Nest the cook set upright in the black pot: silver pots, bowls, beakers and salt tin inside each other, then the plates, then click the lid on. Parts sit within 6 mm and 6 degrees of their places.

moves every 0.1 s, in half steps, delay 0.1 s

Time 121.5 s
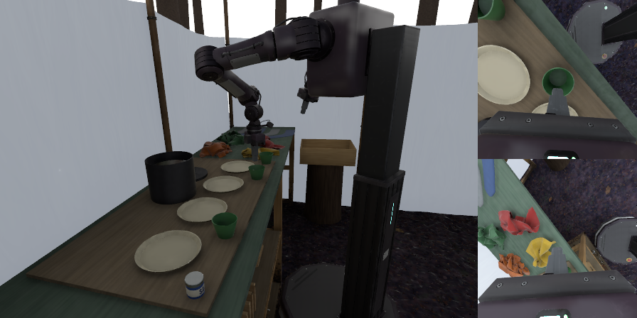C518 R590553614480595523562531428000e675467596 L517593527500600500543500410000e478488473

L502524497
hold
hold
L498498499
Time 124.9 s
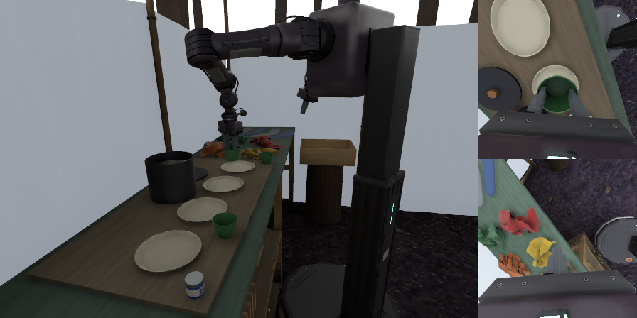C518 R590553614480595523562531428000e675467596 L488575515500600500569500428044e476479449

L413454465500476500500
L413456462500476500500
L412460464500476500500e507484475
L410468462500476500500e504484485
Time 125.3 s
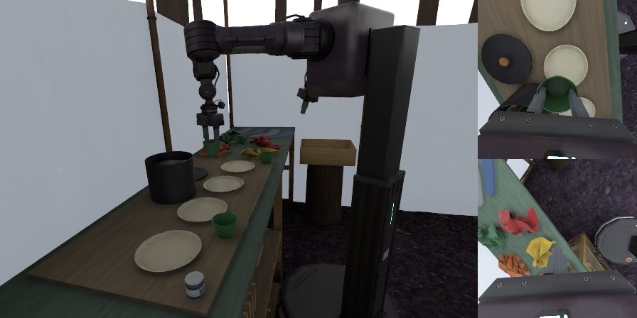C518 R590553614480595523562531428000e675467596 L468565507500600501582500442044e478475438

Re496502502 L407474463499476502500
L406484462499476502500
L406490462500476500500e498494509
L408494461500478500500e496482522
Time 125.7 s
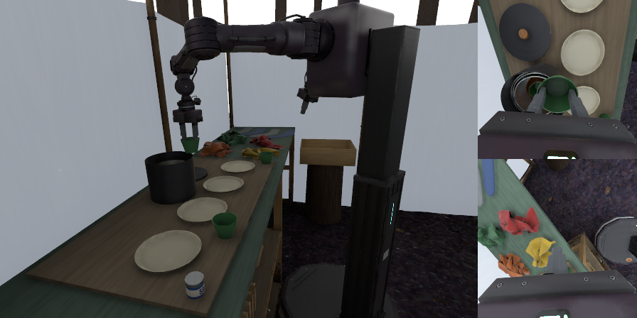C518 R590553614480595523562531428000e675467596 L447560499500600500591500459044e479474435

L414498463500480500500e492486529
L434498474499484502500
L456500481499488502500
L480500490
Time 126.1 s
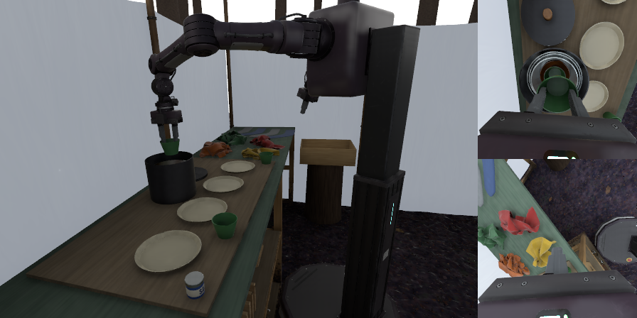C518 R589553614480595523562531428000e675467596 L430560493501600500596499472044e478471440

hold
hold
hold
L501498498
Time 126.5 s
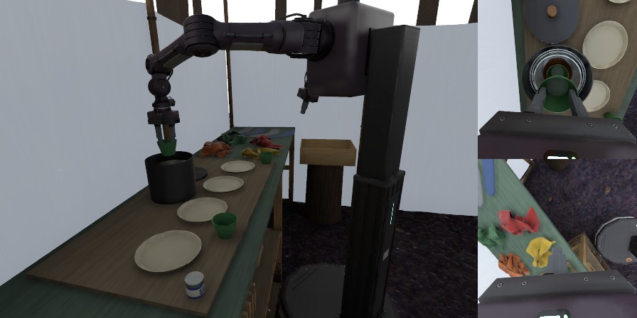C518 R590553614480595523562531428000e675467596 L428560492500600500596500473044e477472441

hold
L504498498
hold
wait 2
L501516496502500501500
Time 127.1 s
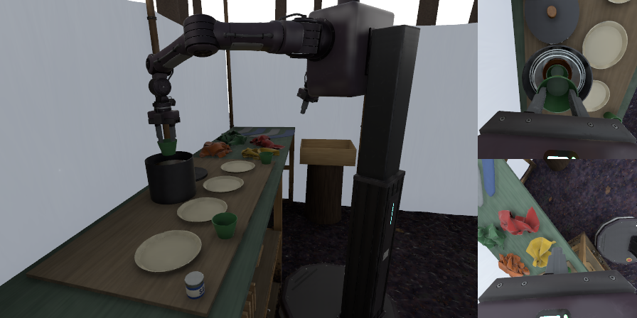C518 R590553614480595523562531428000e675467596 L429560492500600500596500473044e477472441

L502536497
L502560497500500503500
L500578497
L501588498
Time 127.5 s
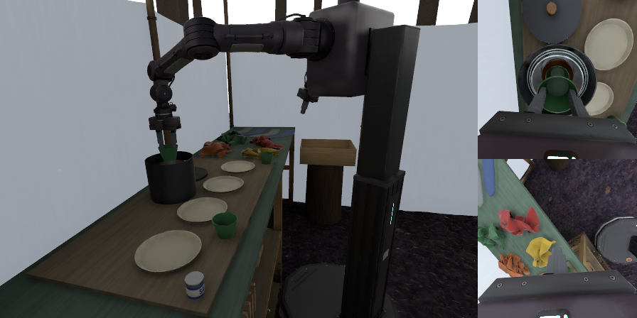C518 R590553614480595523562531428000e675467596 L429568492499600500596501473044e477474441

L501586498
L501570498
L501550498
L501534498
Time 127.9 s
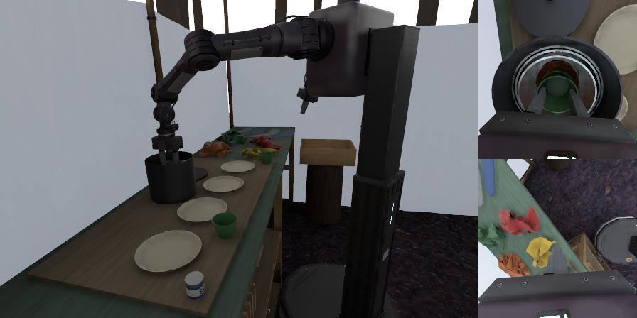C518 R590553614480595523562531428000e675467596 L429586492499600500596501473044e477481446

L502522497
L501510498
hold
hold
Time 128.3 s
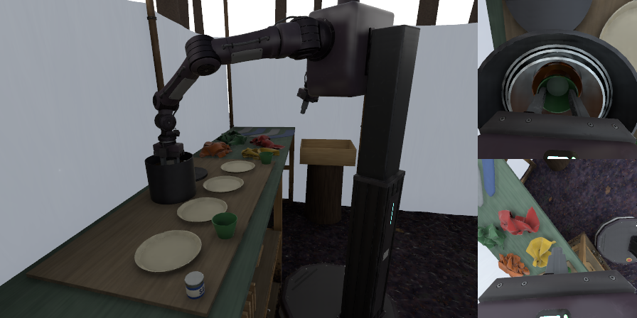C518 R590553614480595523562531428000e675467596 L429592492499600500596501473044e477483448

hold
L500500497500498500490
L500500497500498500490
L501500498502498501490
hold
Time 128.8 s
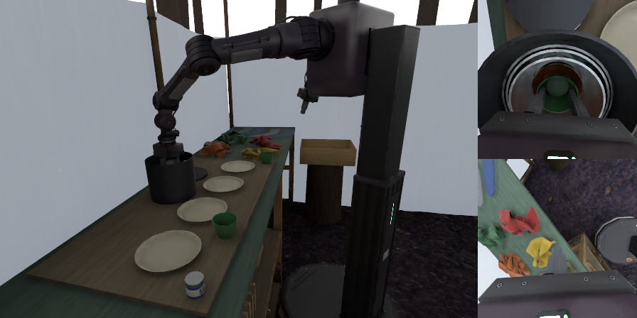C518 R590553614480595523562531428000e675467596 L429592492499600500597501474044e477484449

L501500496500498500490
L500496497500498500466
L501478498500496500500e497486500
L501456498500492500500
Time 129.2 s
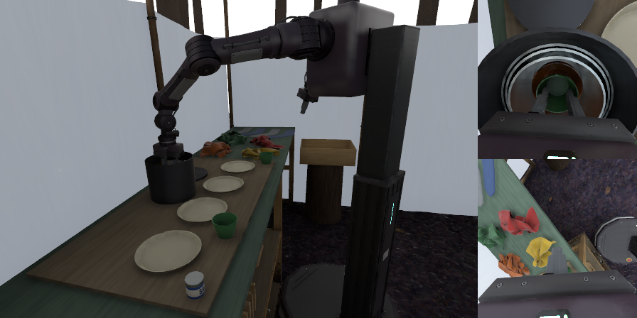C518 R590553614480595523562531428000e675467596 L429592492499600500597502475034e477484448

L504432495500486500500
L507414491500482500500
L520414475501480498500
L534428453501478498500
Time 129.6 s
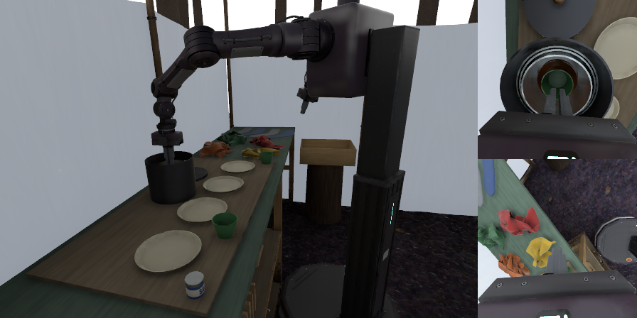C518 R590553614480595523562531428000e675467596 L429578491498600500599502485000e477477442

L549456434498478499500
L558484423498480499500
L563502417501480498500
L564512415501478498500
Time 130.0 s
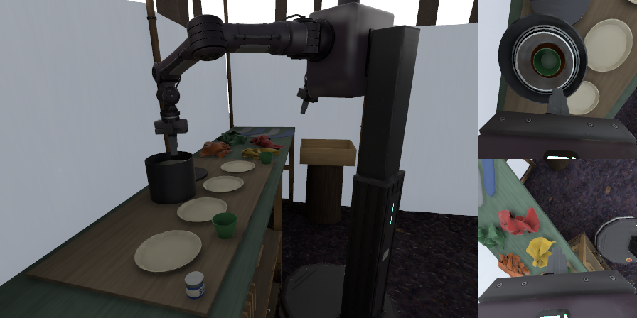C518 R590553614480595523562531428000e675467596 L439567478498600500600502502000e484475424

L564520415500478497500
L563524417500478497500
L561528419500478500500e565506437
L563530420500478500500e568508442
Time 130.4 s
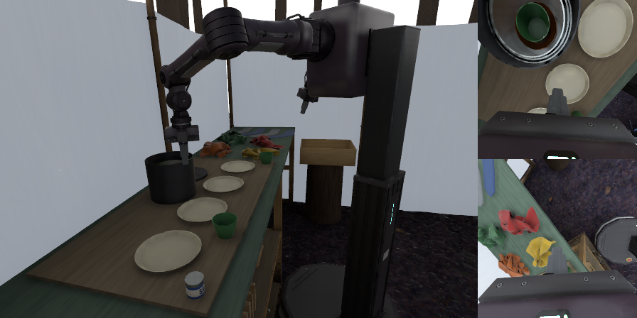C518 R590553614480595523562531428000e675467596 L453571460499600500598501519000e497476406

L563532420500478500500e571506449
L561532419501480498500
L561534419501480498500
L561532419500478500500
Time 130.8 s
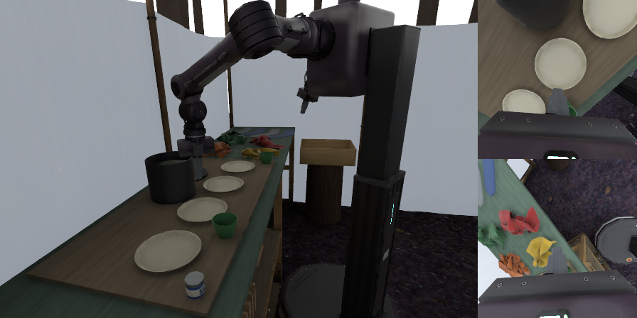C518 R589552614480595523562531428000e675466596 L467578442499600500594500535000e513477394

L562530421500478500500e575496470
L562534421500478500500e572496473
L552544431500482500500e554498484
Re499500502 L542552444500486500500e529504492
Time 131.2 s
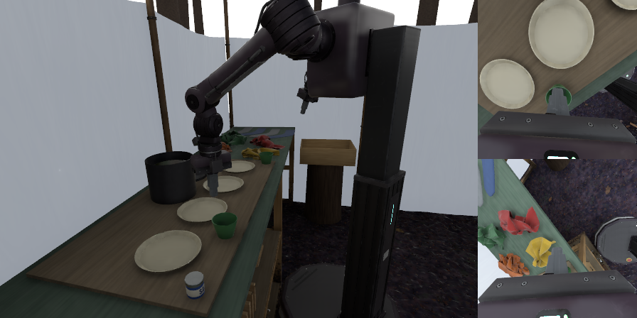C518 R590553614480595523562531428000e675467596 L480586424500600500586500550000e530475387

L524552466e510510497
L508542486500498500500
L502522497
hold
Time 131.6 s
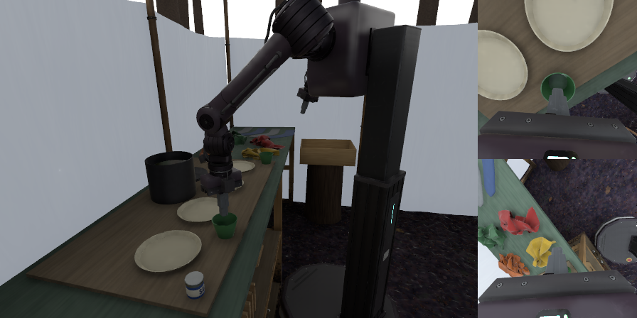C518 R590553614480595523562531428000e674467596 L486597416500600500583500556000e532477386

hold
L503512500500500500540
L504526498500500500540
L501526498500500500540
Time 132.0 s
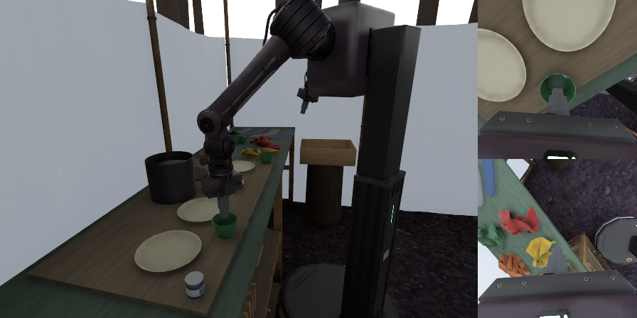C518 R590553614480595523562531428000e674467596 L486599416500600500583500556000e531478386

L501520498500500500540
L503512500500502500540
L503504500500502500535
L501502498500502500500
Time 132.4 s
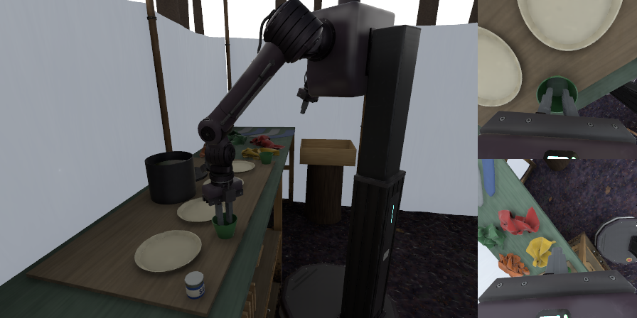C518 R590553614480595523562531428000e674467596 L487604416500600500583500555026e529480387

hold
L501500498500502500500
hold
L501500498502502501500
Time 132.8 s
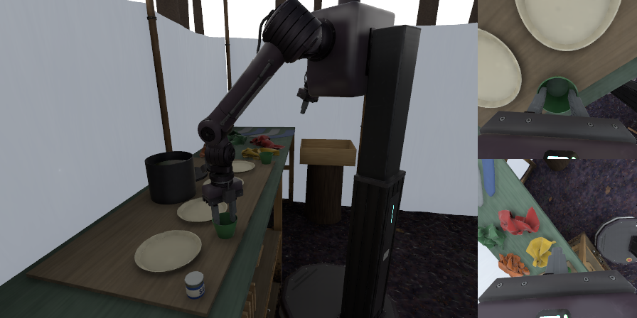C518 R590553614480595523562531428000e674467596 L487604416500600500584500554044e528480387

L501496498502504501500
L501480498
L499460502e521486493
L489438514500504500500e518482494
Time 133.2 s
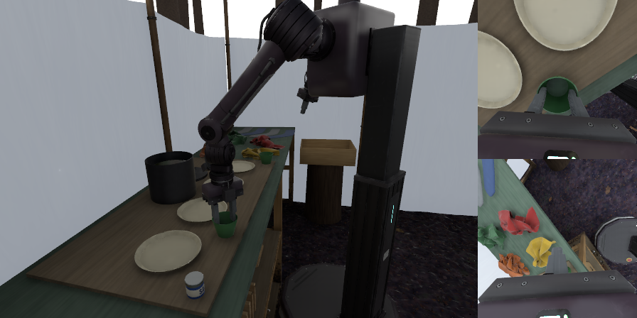C518 R589553614480595523562531428000e674467596 L486602416500600501585500552044e529478387

L478424531500508500500e503482500
L463430550500516500500e478488506
L451442566500522500500e452498516
L445450574498524499500e437504519
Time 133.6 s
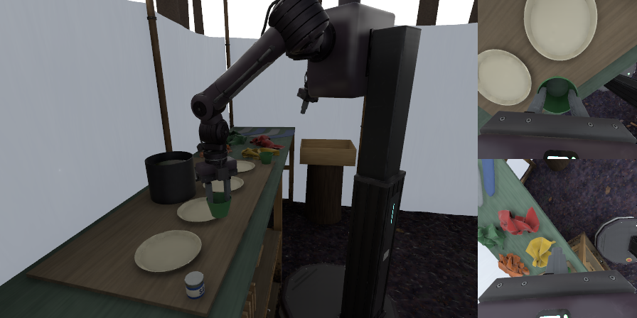C518 R590553614480595523562531428000e675468596 L481587423500600501589500546044e530475386

L445454574500524500500e435506525
L445454574500524500500e434506529
L446452572500524500500
L446452572500524500500
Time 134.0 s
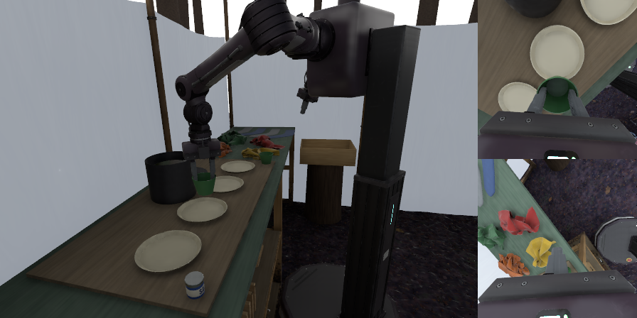C518 R589553614480595523562531428000e675467596 L469576439500600500596500529044e516476392

L445452574500524500500
L444454575500524500500
L444458575500526500500
L444466575500524500500
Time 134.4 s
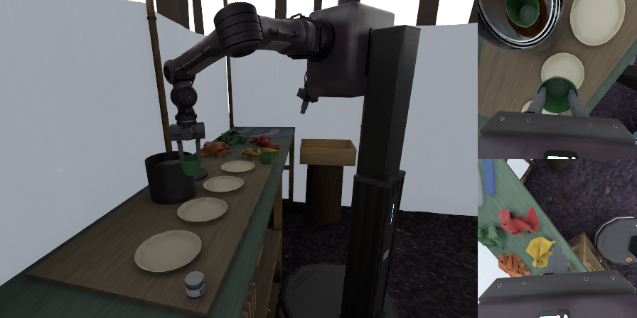C518 R590553614480595523562531428000e675467596 L456566456500600500599500511044e501476402

L442474577502524501500
L441484578502524501500
L440490580499524502500
L441494578499524502500e450492593
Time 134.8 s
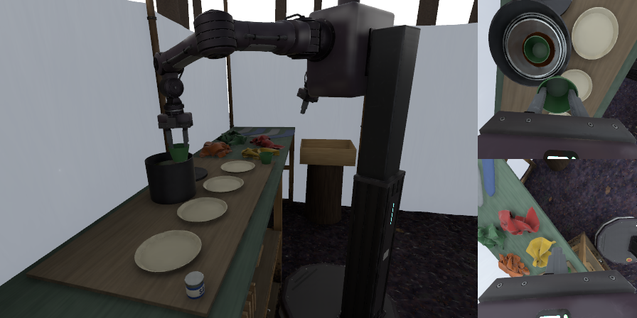C518 R590553614480595523562531428000e675467596 L443560474500600501600500492044e487475418

Re497494500 L445496574502522501500e460486590
L458498556502516501500e475484574
L473498535499510502500e483486550
L486496515
